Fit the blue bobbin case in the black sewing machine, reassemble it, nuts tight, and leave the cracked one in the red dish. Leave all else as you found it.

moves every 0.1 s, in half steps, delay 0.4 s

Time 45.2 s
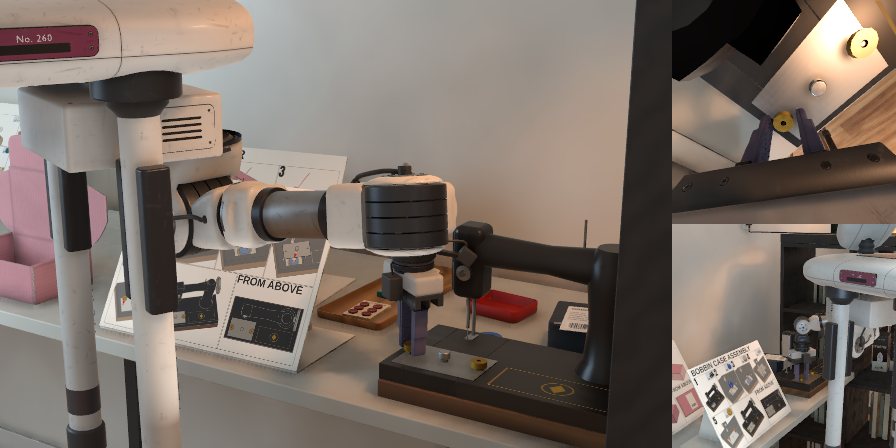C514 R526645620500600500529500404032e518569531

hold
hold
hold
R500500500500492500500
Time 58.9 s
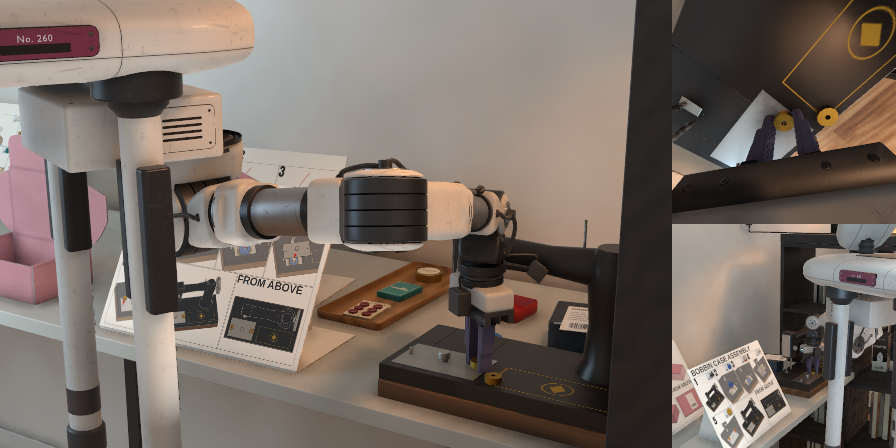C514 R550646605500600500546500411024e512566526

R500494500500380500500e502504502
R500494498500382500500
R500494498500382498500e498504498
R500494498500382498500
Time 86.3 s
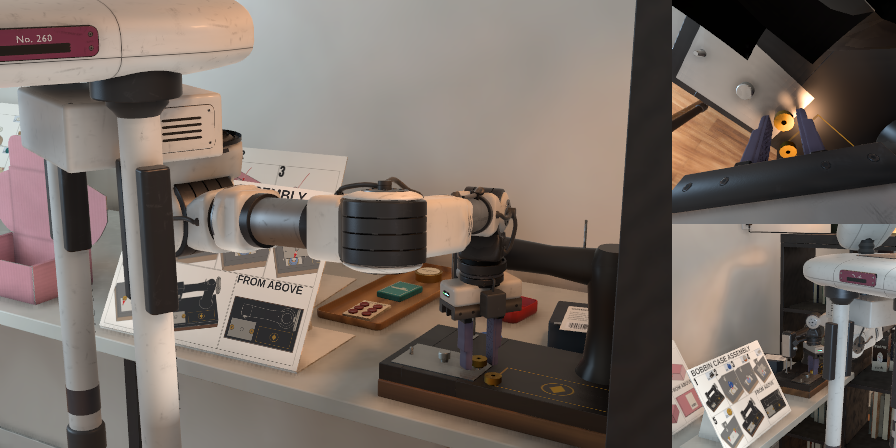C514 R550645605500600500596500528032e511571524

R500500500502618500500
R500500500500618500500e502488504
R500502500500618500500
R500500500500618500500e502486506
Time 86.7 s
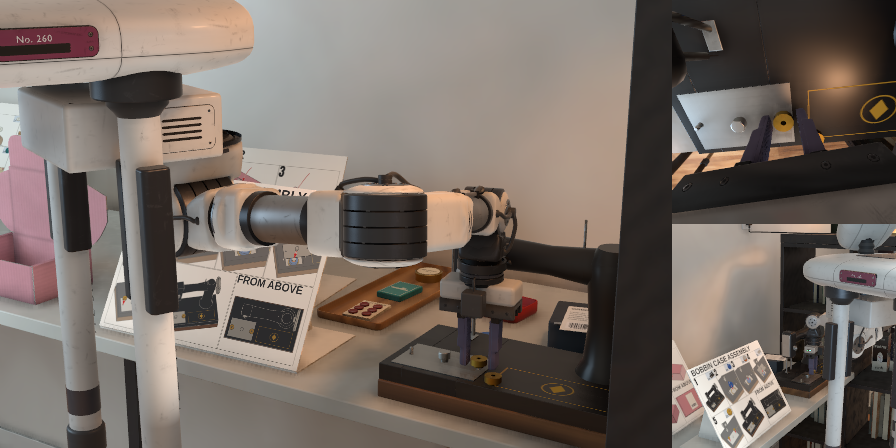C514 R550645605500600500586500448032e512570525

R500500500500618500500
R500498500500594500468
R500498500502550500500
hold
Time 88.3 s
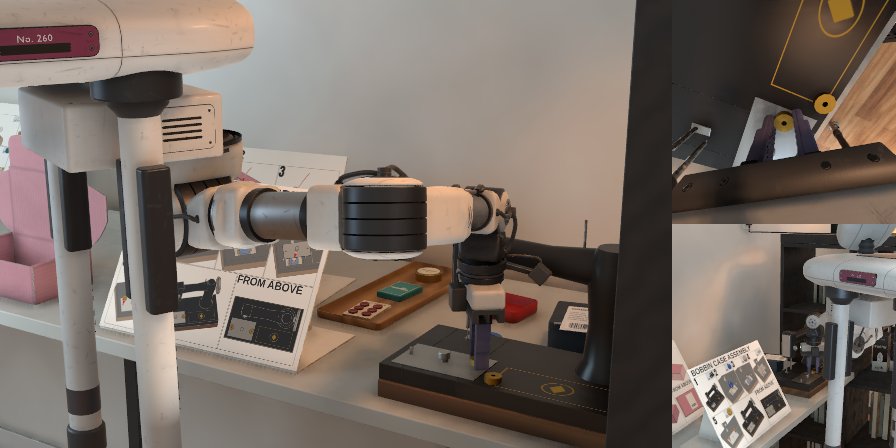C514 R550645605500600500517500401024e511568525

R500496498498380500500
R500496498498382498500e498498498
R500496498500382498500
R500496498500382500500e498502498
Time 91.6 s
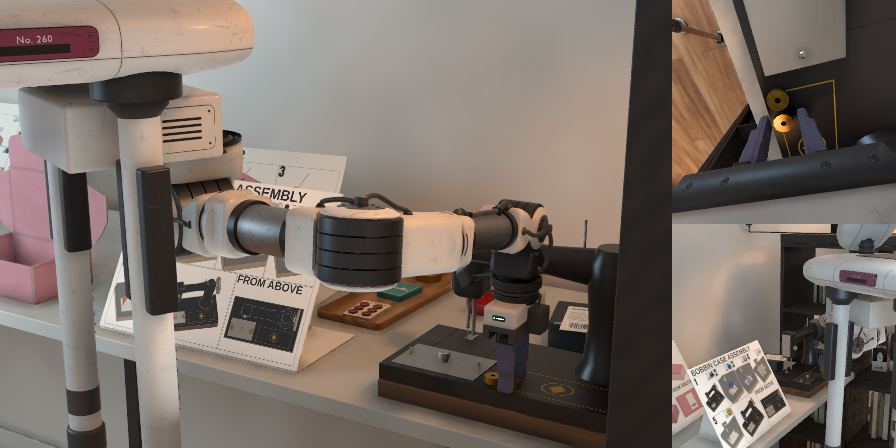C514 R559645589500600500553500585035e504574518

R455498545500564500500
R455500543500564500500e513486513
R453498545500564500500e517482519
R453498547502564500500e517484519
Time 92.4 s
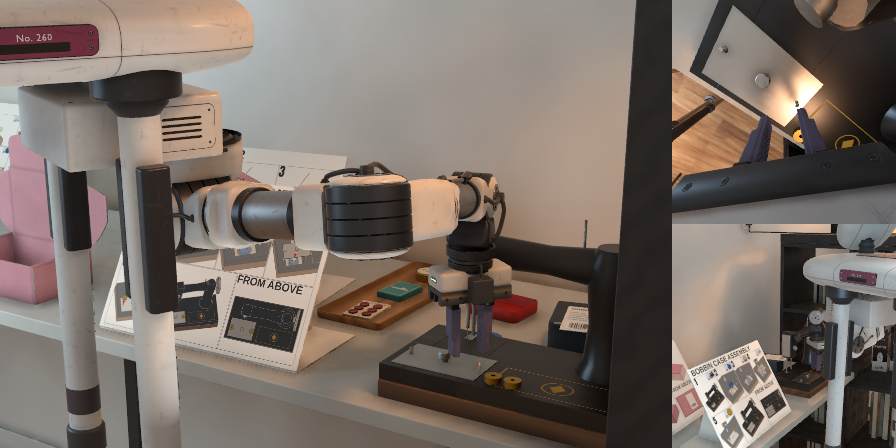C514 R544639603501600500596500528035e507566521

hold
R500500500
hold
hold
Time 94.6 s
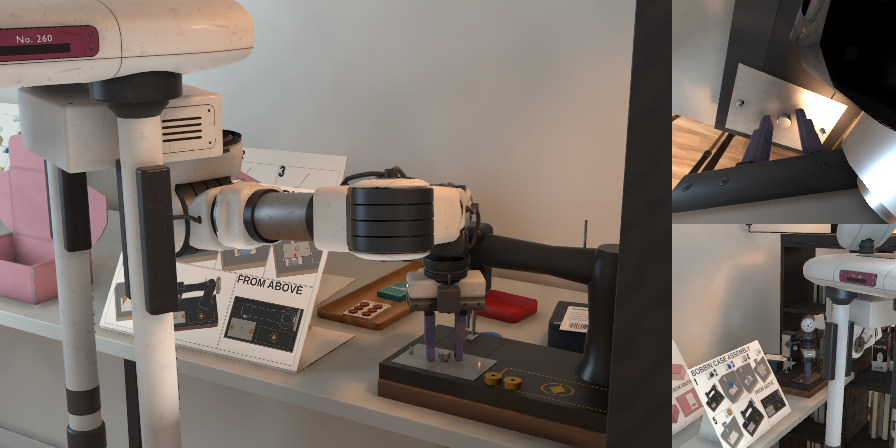C514 R538646612500600500600500504023e514569527

R500488498
R502466498
R506458492e488474495
R513468483
R528486472
R547496461
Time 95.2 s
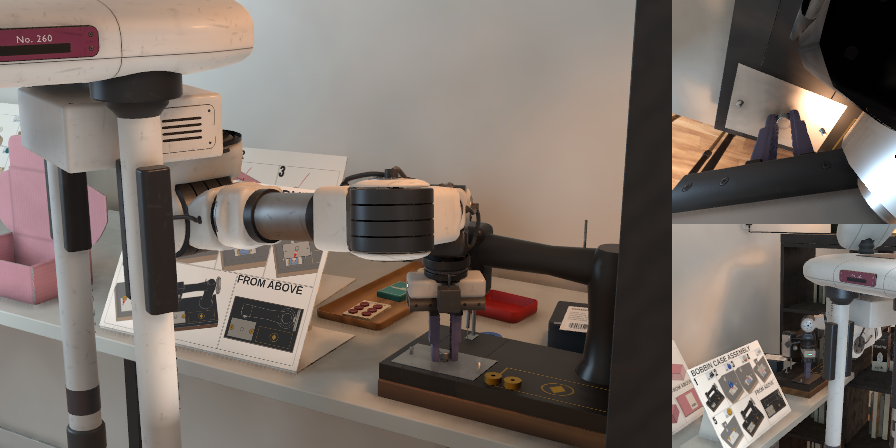C514 R538645612500600500600500504017e513568527

R565500452e487506487
R580500445e491504491
R588500441e494506494
R590502440e500510498
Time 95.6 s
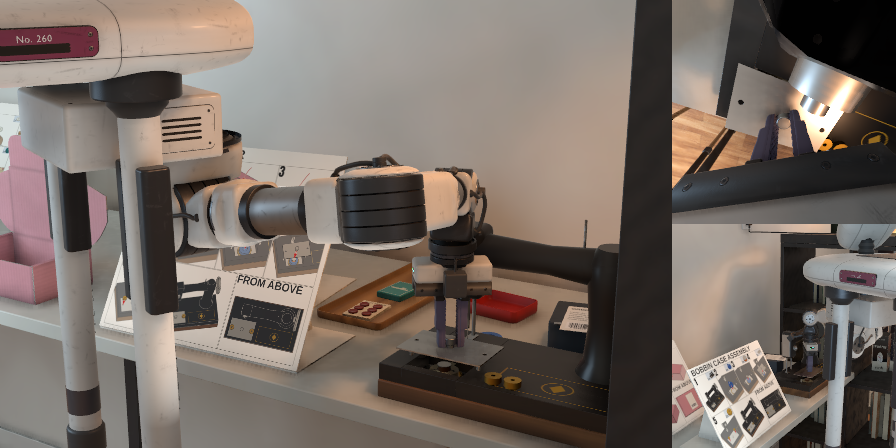C514 R541639609500600500600500504017e511565525

R590502440e506512502
R590500442e512516507
R586504445e513514509
R575510453e515514511
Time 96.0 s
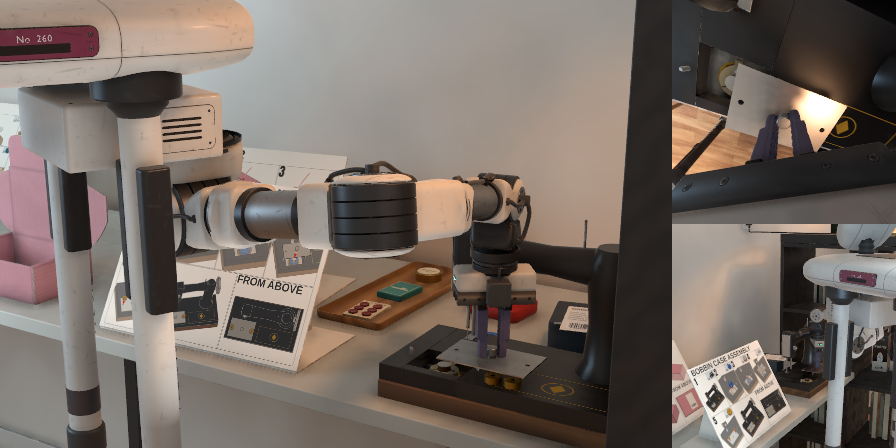C514 R556640598500600500600500504017e509567523

R552522465e515516511
R525530484e510516507
R506528496
R500514500
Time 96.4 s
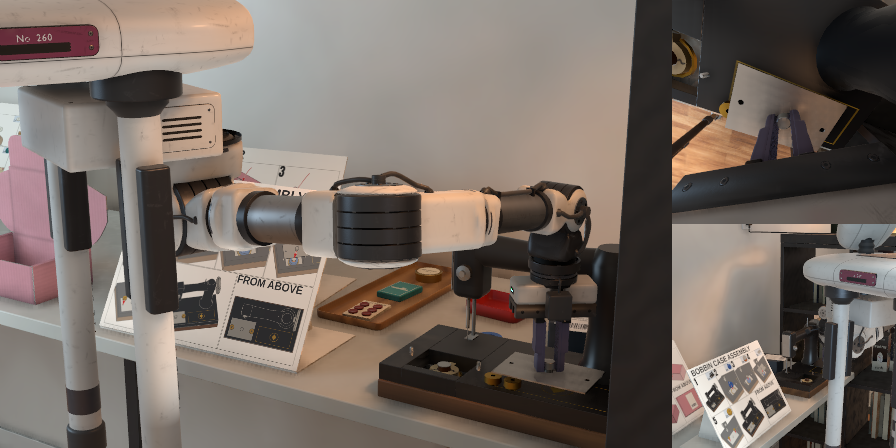C514 R574640587500600500600500504017e510570524

hold
R500500500
hold
R500502502500500500515
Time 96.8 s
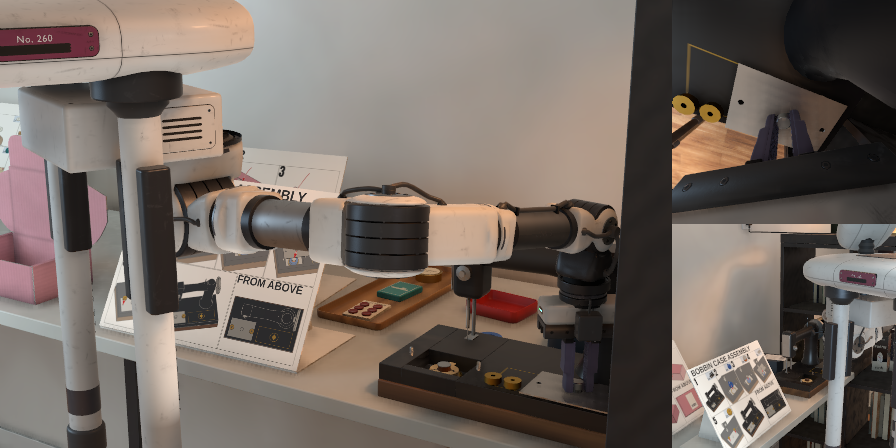C514 R581646582500600500600500504017e512573525

hold
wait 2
R500500500
hold
R498494500
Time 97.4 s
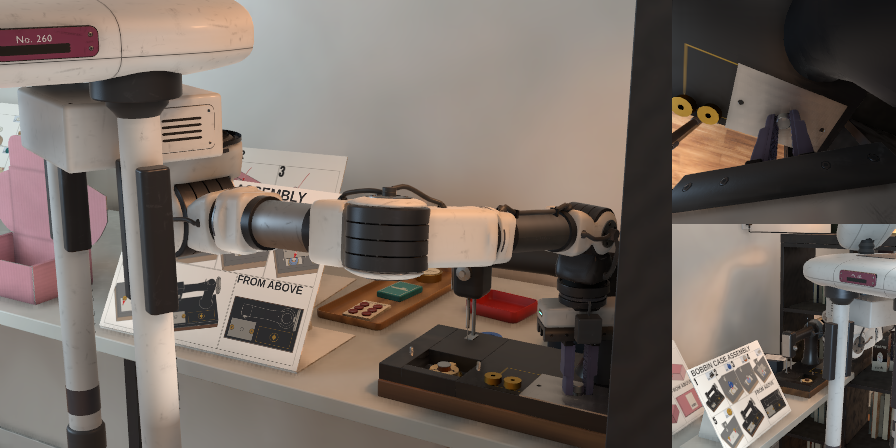C514 R581646582500600500600500504017e512573525

R496474502
R488456507
R460462526
R429482548e487480491
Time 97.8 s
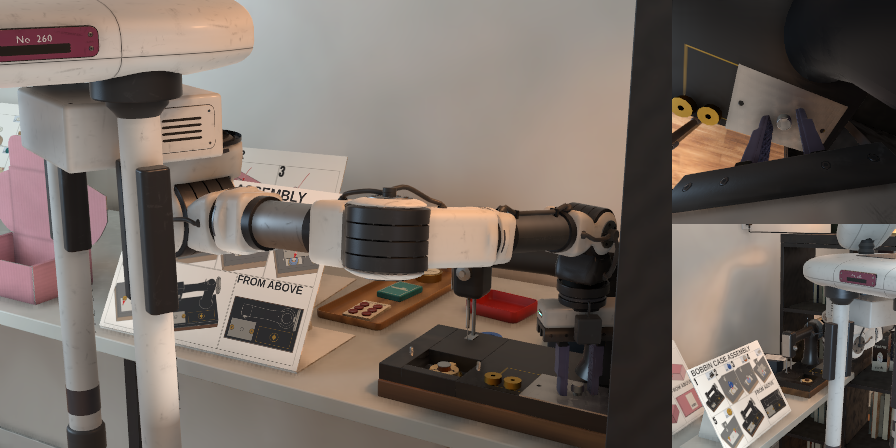C514 R581646582500600500600500505032e512573525

R410496560e487482491
R406500562e490482495
R406502562e494488498
R406500562e498490500
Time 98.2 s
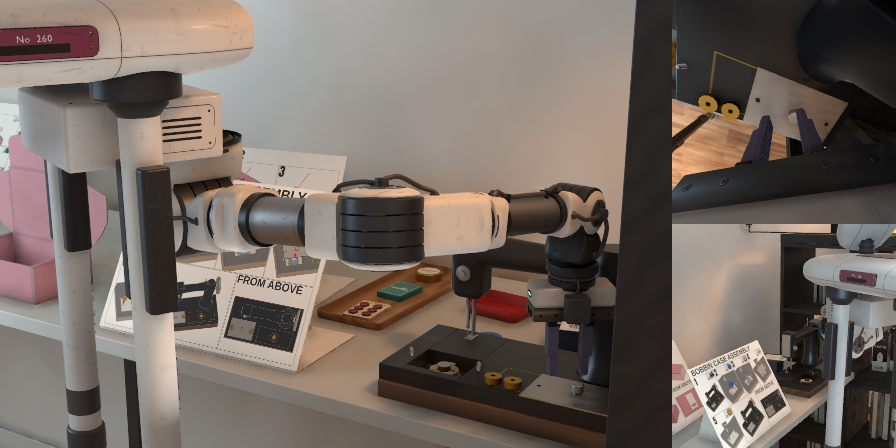C514 R576640585500600500600500504032e511570524

R406500562e505490508
R410502560e511492513
R424504553e515492515
R445506543
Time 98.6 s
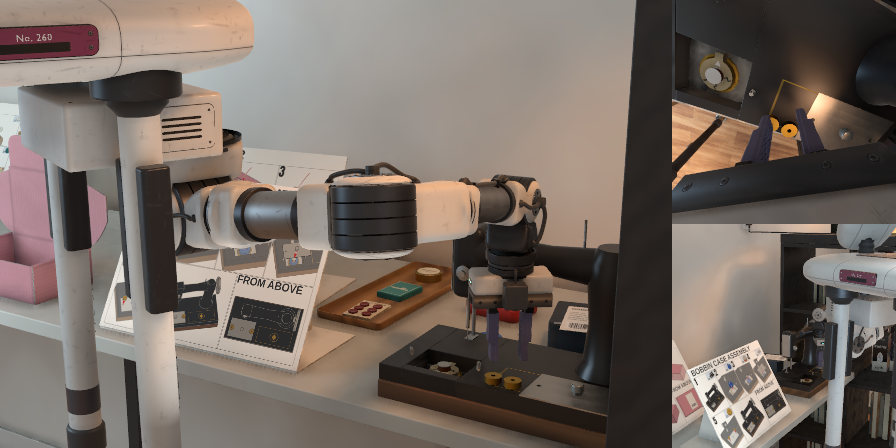C514 R554639599501600500600499504032e509566523

R470504524
hold
R498500500
hold
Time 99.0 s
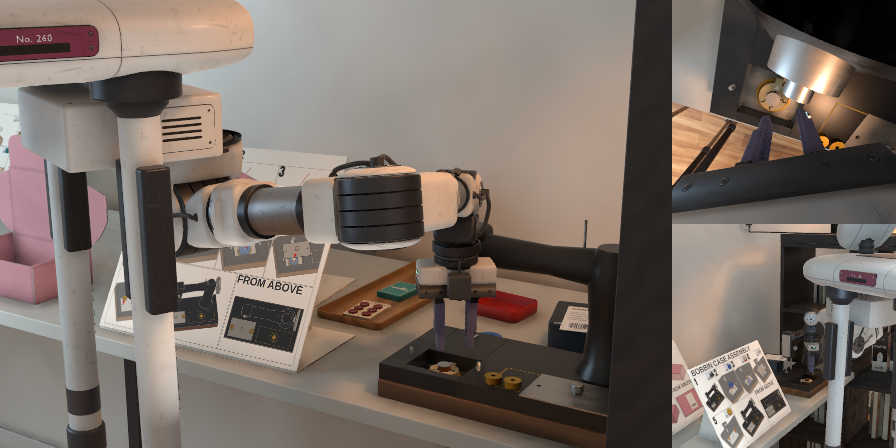C514 R540640609501600500600499504032e510565525

hold
R502520504
R504538506
R504548506
R502542502
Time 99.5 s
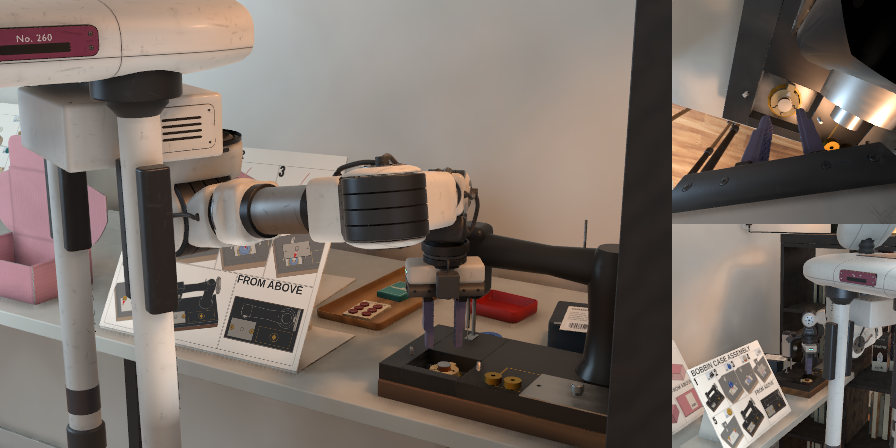C514 R537640611500600500600500504032e512565526

R500524500
R500508500
hold
hold
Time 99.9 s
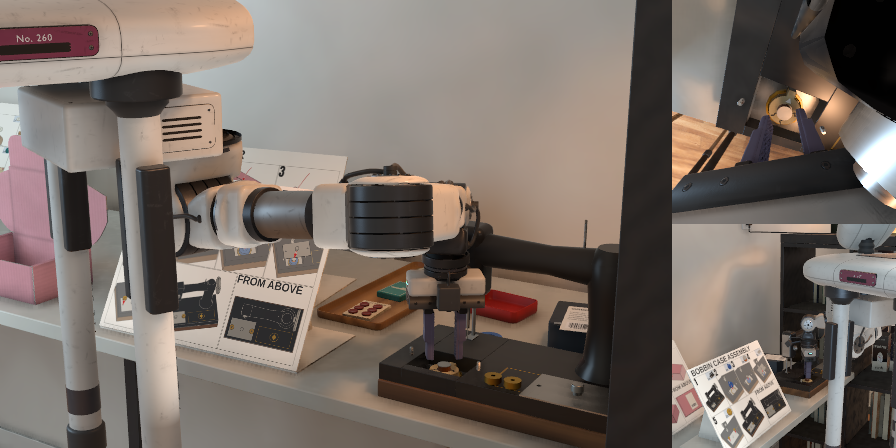C514 R538646612500600500600500504032e514569527

R500500500500500500468
hold
hold
hold
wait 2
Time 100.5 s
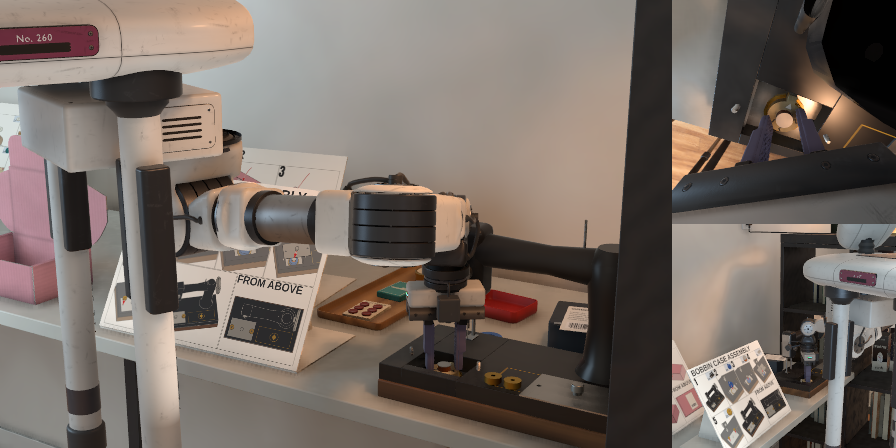C514 R538649612500600500600500504032e514570527

R500488500
R500464500e494476500
R504452496500502500500e490470497
R509456489500506502500e486474493
R519474479500510502500
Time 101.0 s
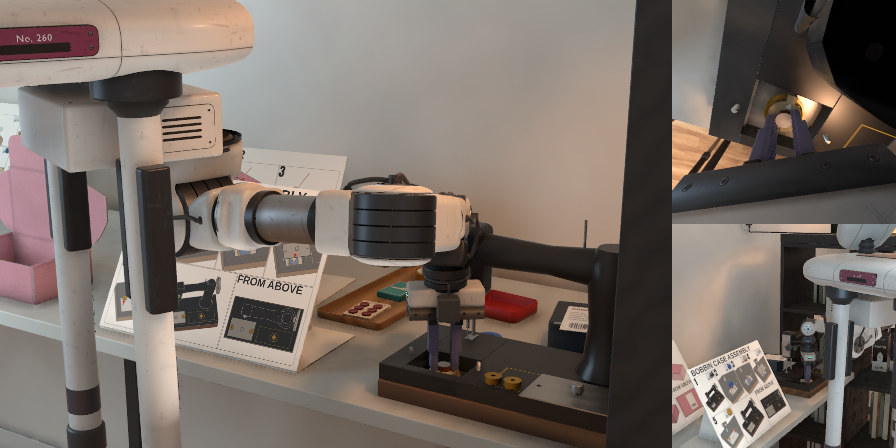C514 R538649612500600500600500504019e514570527

R532488472500512500500
R550498467500518500500
R571502462500526500500
R583504461500530500500e502506500
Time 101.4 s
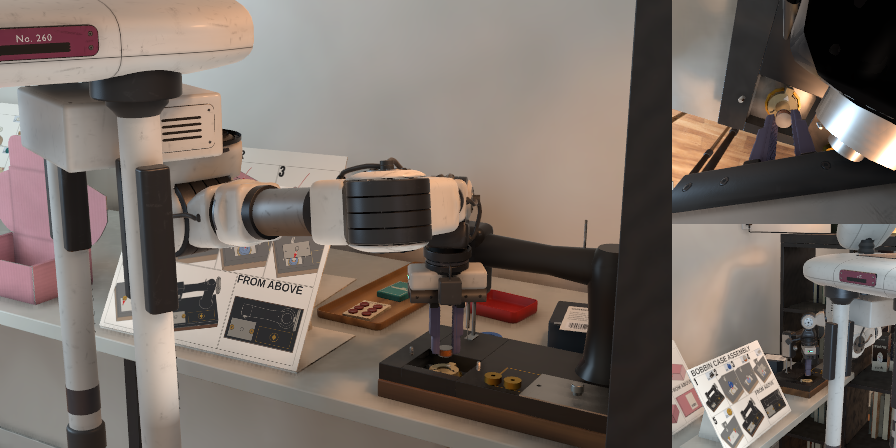C514 R538642611500600500600500503019e512566526

R585508463500528498500e508504506
R566516472500522498500
R535530484500512498500
R512530495
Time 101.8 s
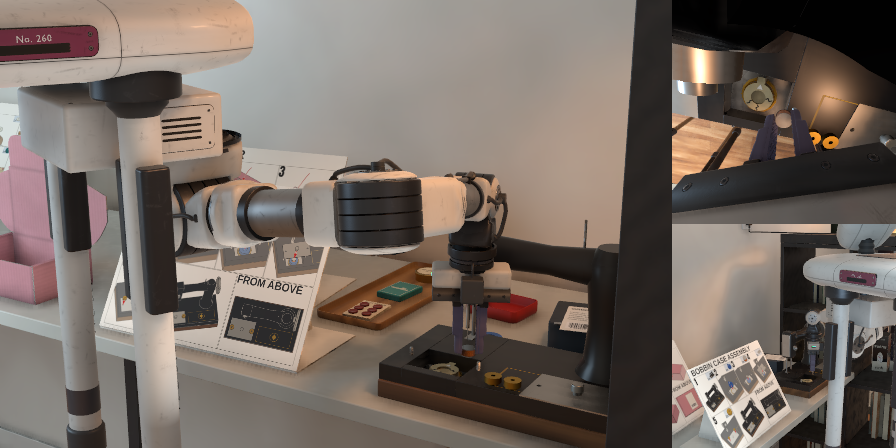C514 R548640605499600500599501490019e510566524

hold
hold
hold
R500500500500500500513
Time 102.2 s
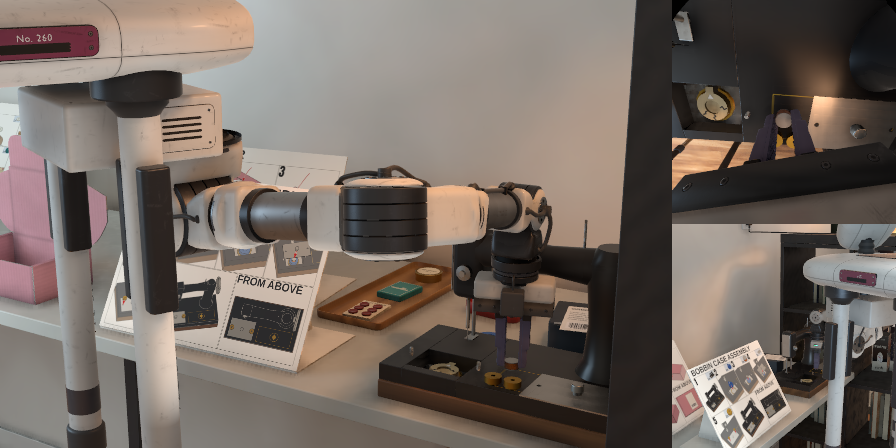C514 R561644599500600501597501475019e512569525

hold
hold
hold
hold
hold
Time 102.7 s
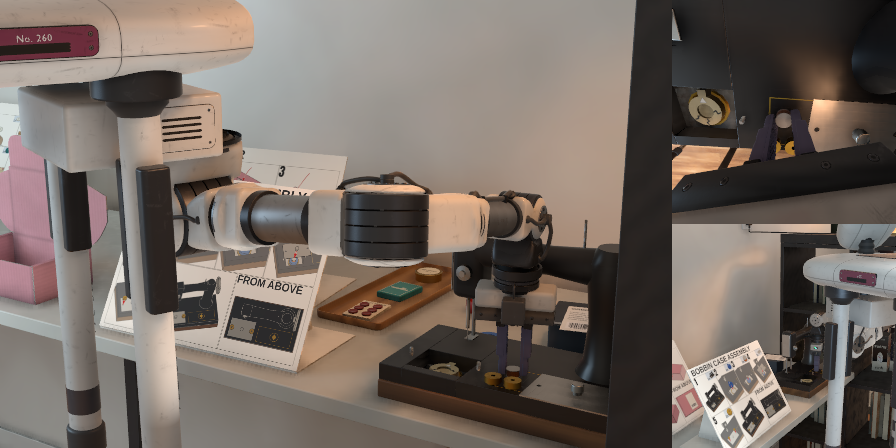C514 R561646599500600500597500475019e512570525

R496490502
R488472505500496500500
R467466514500488500500
R438480528500476500500e492480497
R419494537500468500503e494482500
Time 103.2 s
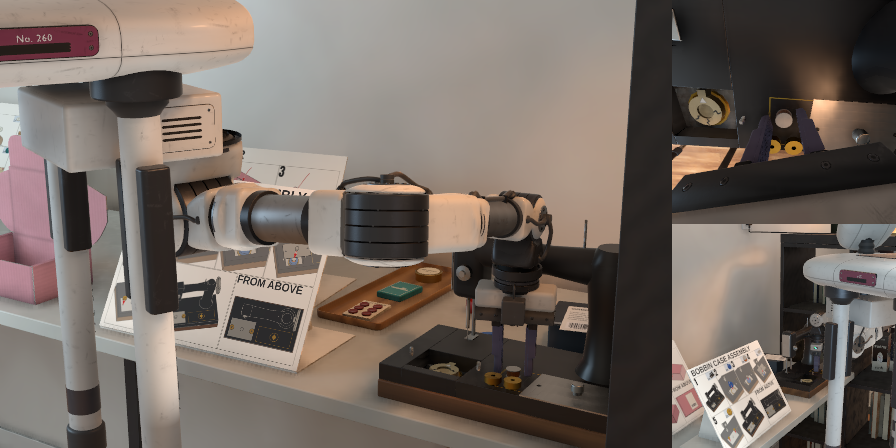C514 R561646599500600500597500475032e512570525

R411502542500466502500
R421504539500472502522
R442504536500480500500
R464504528500490500500
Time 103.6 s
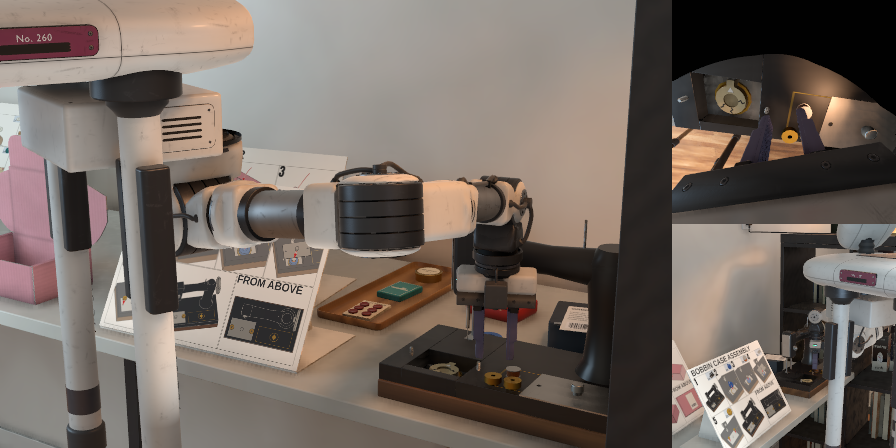C514 R553641603500600500599500486032e511567524

R483502515
hold
hold
R502522502
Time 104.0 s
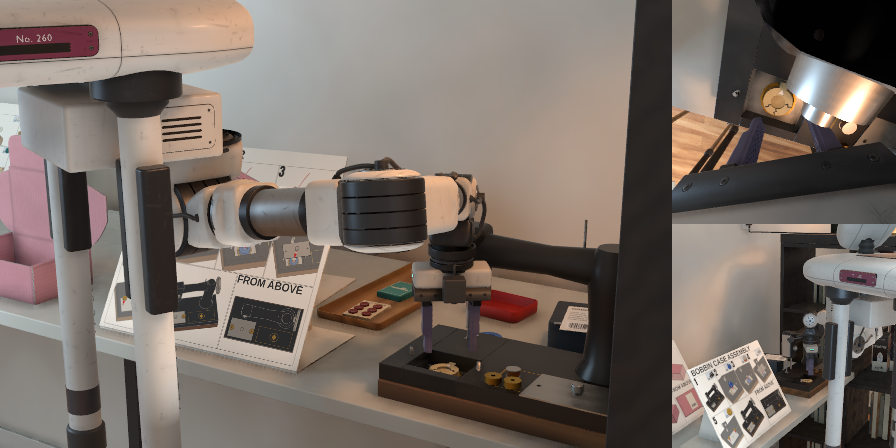C514 R539641611500600500600500504054e511566525

R504542504
R502552504e513520511
R502544500e509516509
R500526500
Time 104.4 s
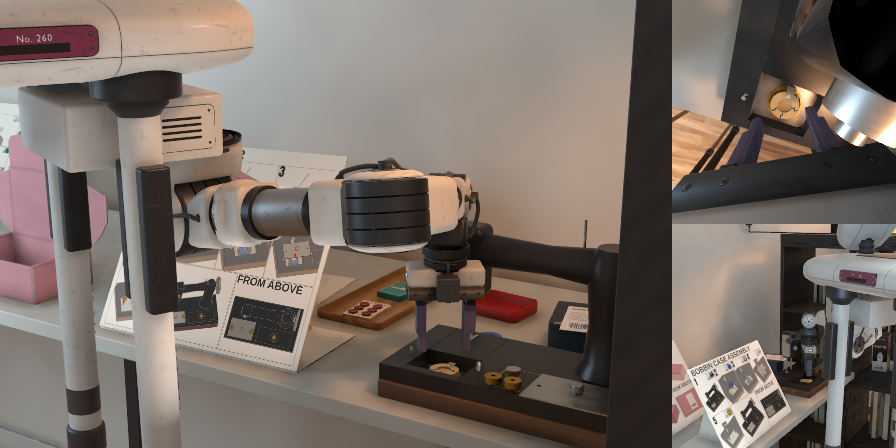C514 R538643612500600500600500504054e513567526

hold
hold
R500500500
hold
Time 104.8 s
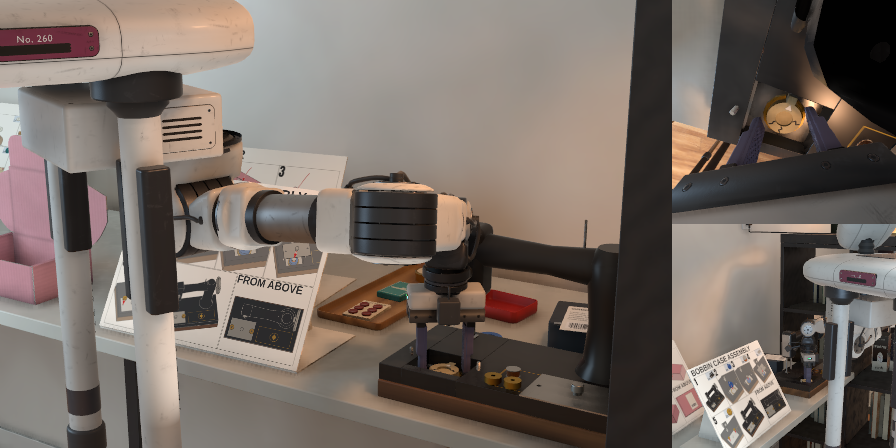C514 R538651612500600500600500504054e514570528

R500500500500500500460
R500500500500500500460
R500500500500500500460
hold
R500500500500500500460
R500500500500500500490
R500488500500500500490
R500464500500500500490
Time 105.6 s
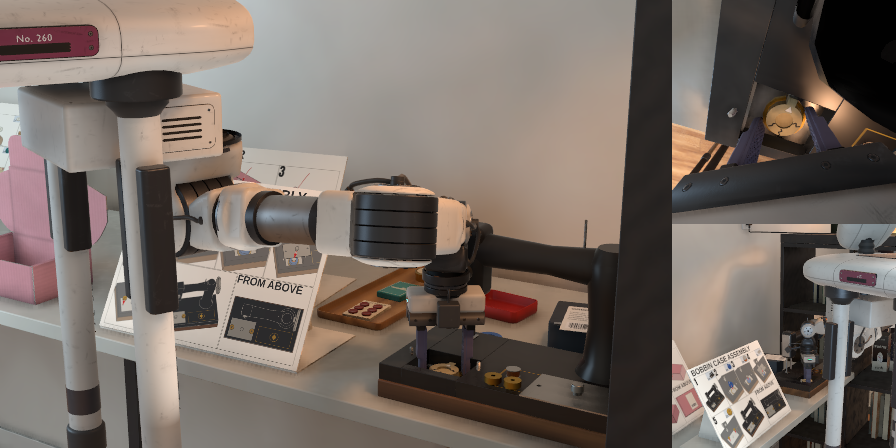C514 R538652612500600500600500504047e515571527

R498444496
R493438488
R477442488
R452450497e477466488
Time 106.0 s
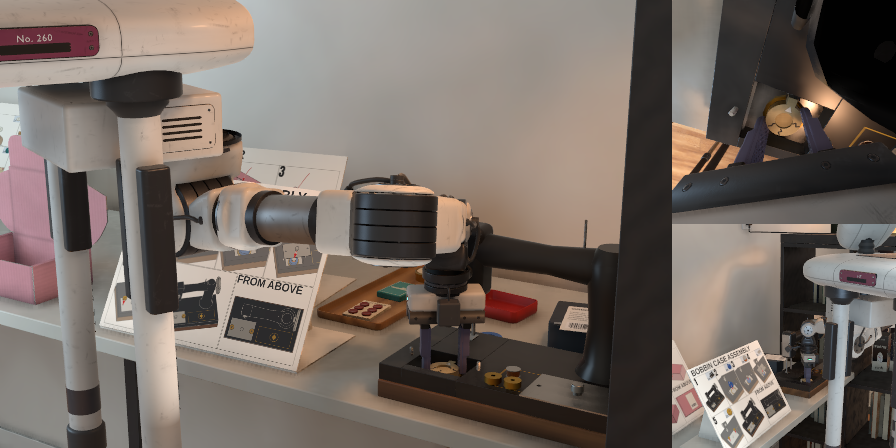C514 R538649612500600500600500504043e514570527

R435460520500498500500e494466506
R425468549500496502500e520468529
R433472578500496502500
R450474595
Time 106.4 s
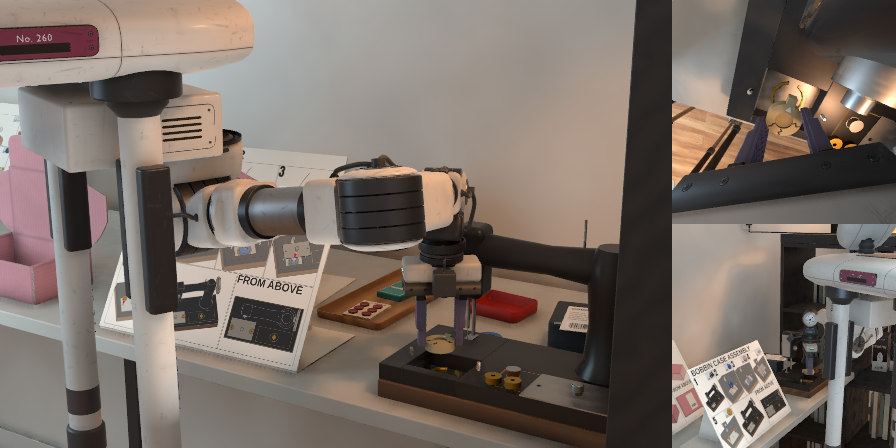C514 R533637611500600500600500504043e510563524

R473476605500498500500
R499478608500496500500e567486607
R521482608e557488604
R542484603502498500500e546496597
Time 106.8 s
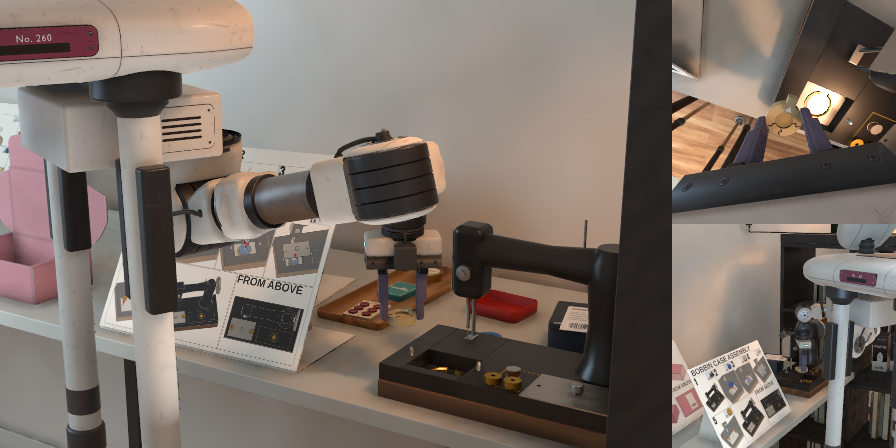C514 R521631621500600500600500506043e514559530

R556488596502498500500e538504591
R566492592502496500500e533510584
R570500589e529514586
R575506585e525520584
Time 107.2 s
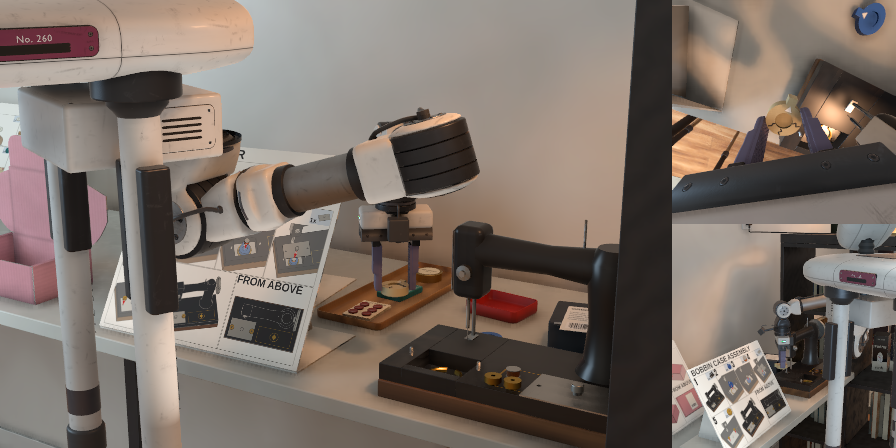C514 R522627643500600499600500508043e528556551

R577512583500498498500e521522581
R579518581502496498500e517524581
R579524579e513528581
R577530577502496498500e509532581
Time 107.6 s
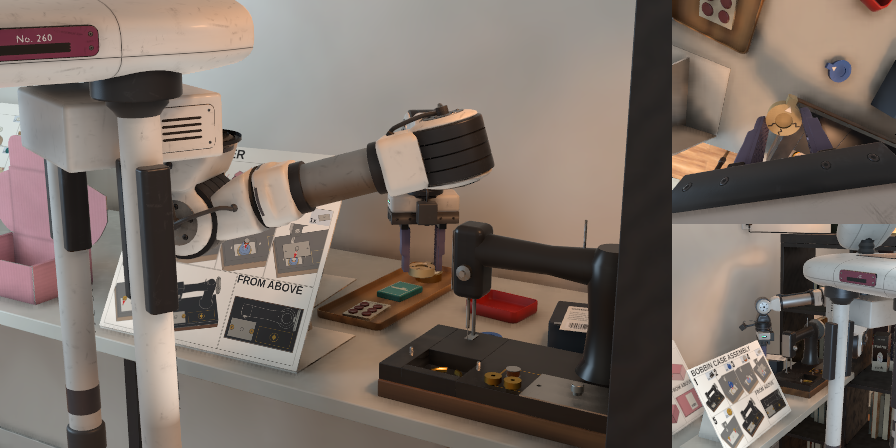C514 R535626662499600500600501509043e535557570

R577536577e505536584
R575540575500498498500e500540590
R573544573500498498500e496544596
R573548573500496498500e488546599
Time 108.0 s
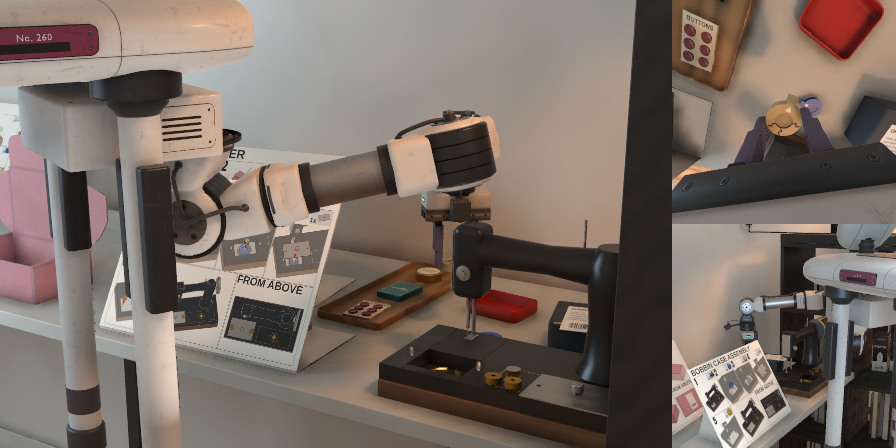C514 R552631680499600500599501512043e539564591

R566544564e482542591
R553538551e481536581
R538526532e483522551
R519514515
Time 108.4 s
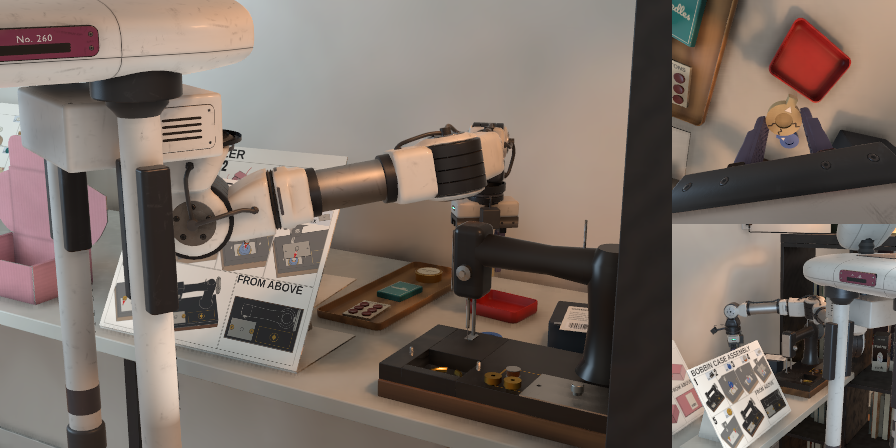C514 R565638694499600499599501513043e539570606

hold
hold
hold
hold
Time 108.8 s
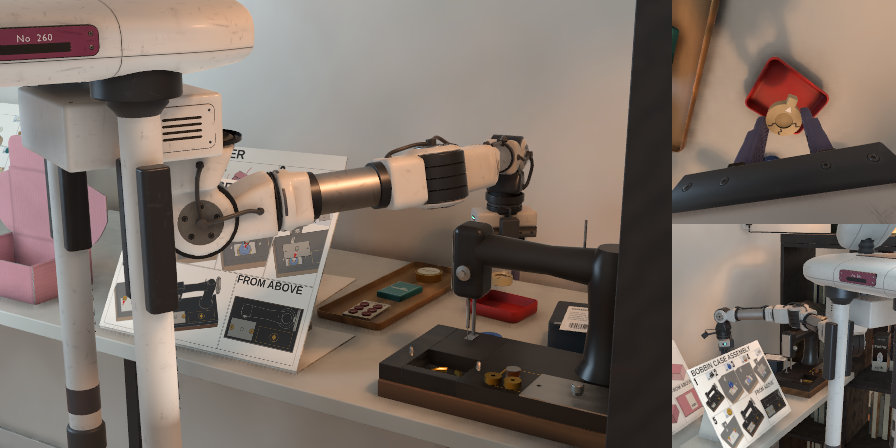C514 R574645703499600500599501514043e535577622

R502498500500498500500e498486504
Re495472508
Re493464510
Re491464509
Re489464509
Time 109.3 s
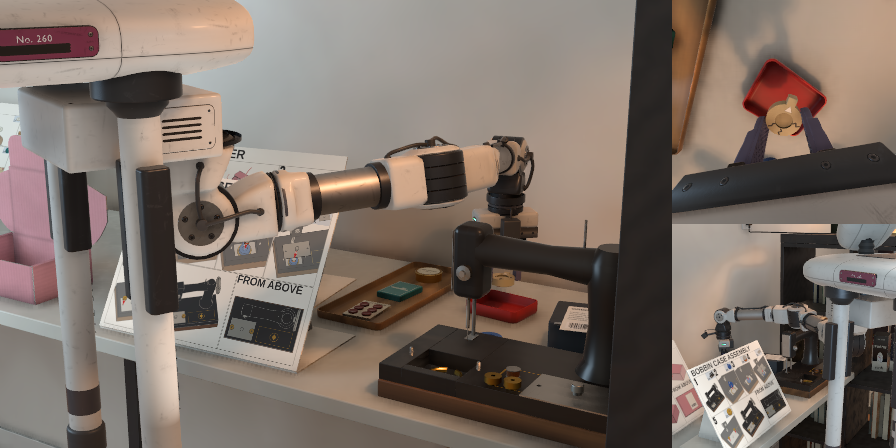C514 R575645703500600500599500514043e535578623

hold
hold
hold
R500520502
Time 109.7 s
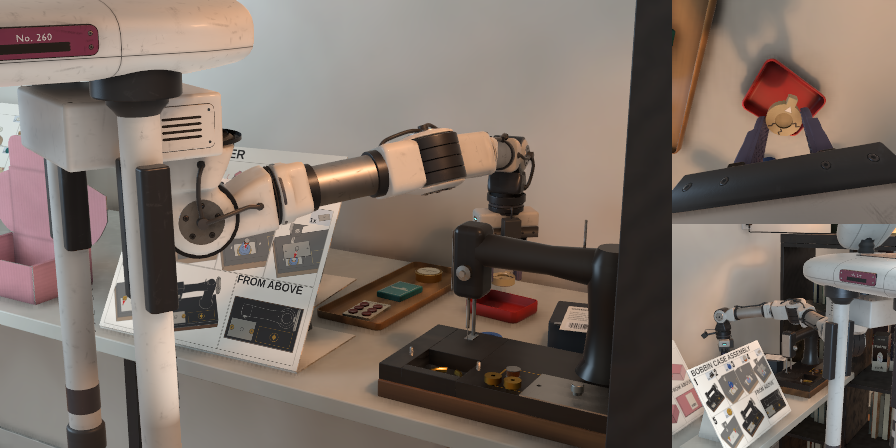C514 R575645703500600500599500515043e533571625

R500538504
R500548504e499524512
R502544502e497516508
R500542502
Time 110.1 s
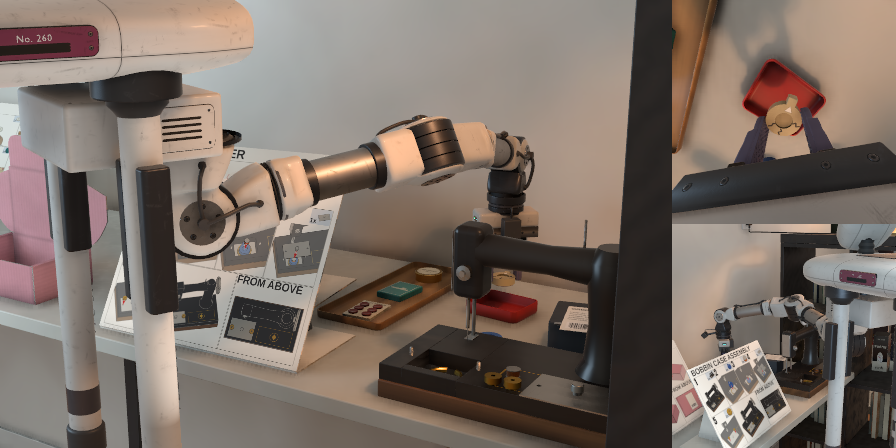C514 R575645703500600500599500515043e532569625

R500538500
R500526500
hold
hold
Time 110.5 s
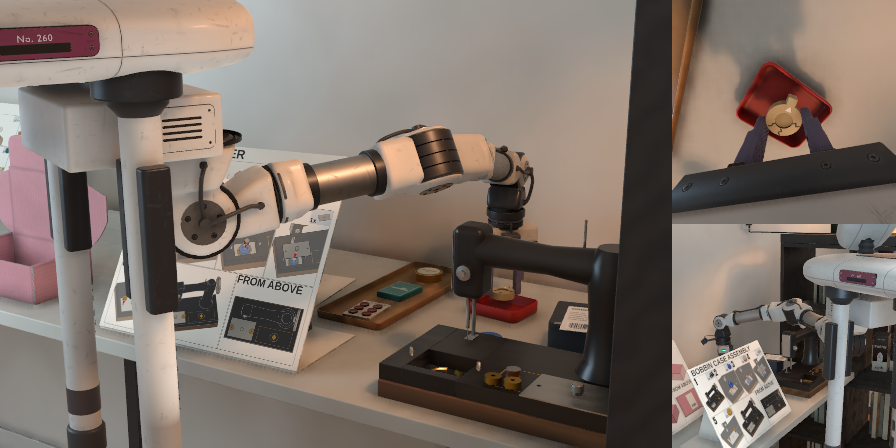C514 R575653704500600500599500515043e532573627

hold
hold
R500500500500500500510
R500500500500500500508
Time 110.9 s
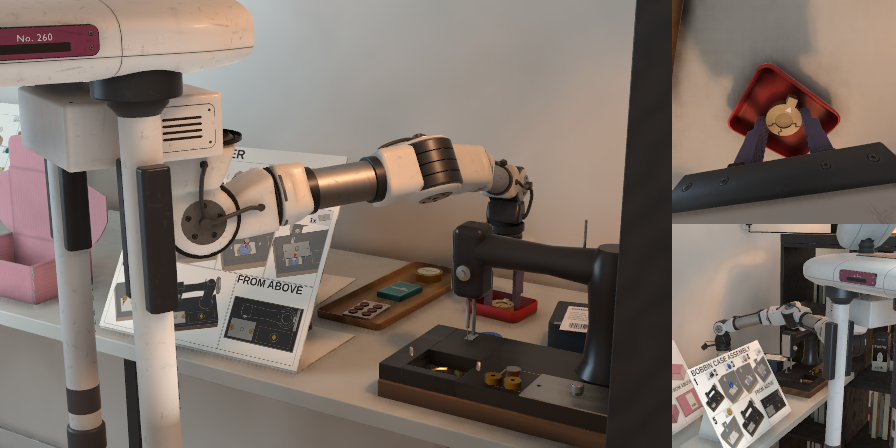C514 R575658704500600500599500515043e532576628

hold
hold
hold
hold
R500486500
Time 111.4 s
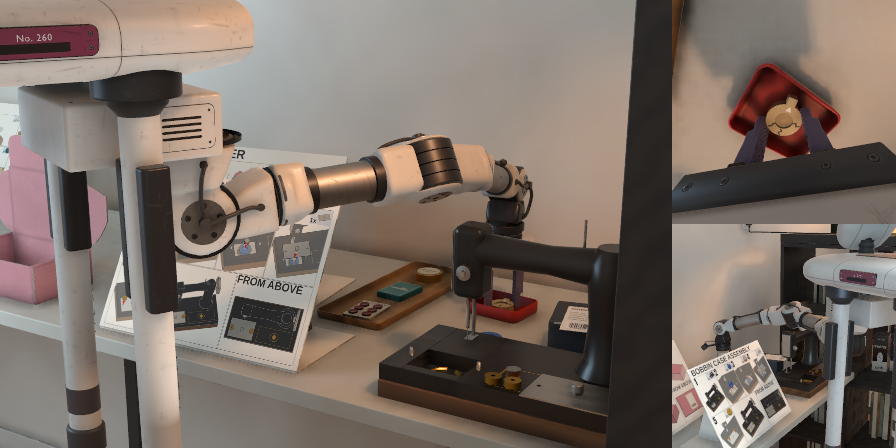C514 R575658704500600500599500515047e532576628

R500464500
R497448492
R492446473500496500500
R485460449500490500500e516448437
R481480423500486500500e520448413
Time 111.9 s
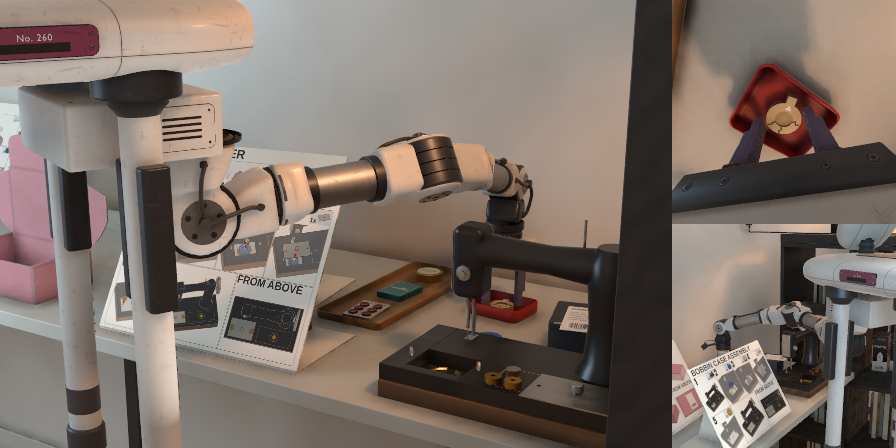C514 R575657704500600500599500515051e532576628

R474500406500482500508e518454401
R472508402500480500500e514462399
R472512402500478502509e508470404
R474516404500478502500e504476410
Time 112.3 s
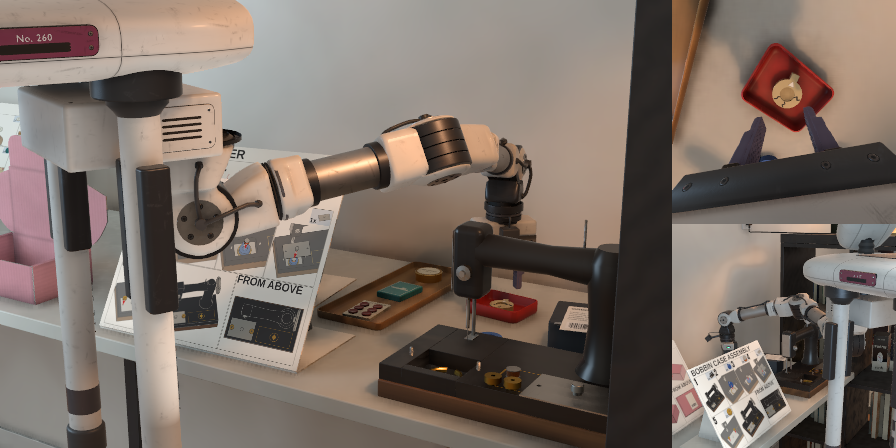C514 R573647697500600500598500520051e534567620

R478516412498482502500e499482422
R480514431498486500500e498490436
R487510455500490500500e501504454
R493506480
